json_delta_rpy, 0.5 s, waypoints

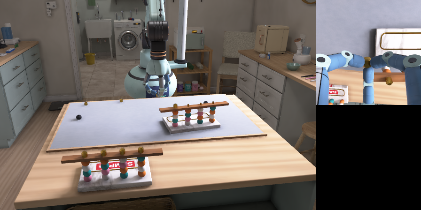R 584 -147 136, 1 -1 -100, 55 83 0, 10, tips 0 -16 132, 11 6 132, -10 6 132. Base. Camera 1562 -448 516, -88 27 -38, 30 95 -1

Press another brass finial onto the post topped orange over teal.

{"arm": {"position": {"x": 65.3, "y": 79.6, "z": 7.3}, "rotation": {"roll": 0.1, "pitch": 0.0, "yaw": 0.0}, "grip": 0.00, "thumb": {"thumb_x": 0.0, "thumb_y": 10.0, "thumb_z": -6.4}, "index": {"index_x": -12.5, "index_y": -8.0, "index_z": -10.4}, "middle": {"middle_x": 12.6, "middle_y": -8.5, "middle_z": -10.3}}, "base": {"forward": 0.0, "left": 0.2, "turn_left": 0.0}}
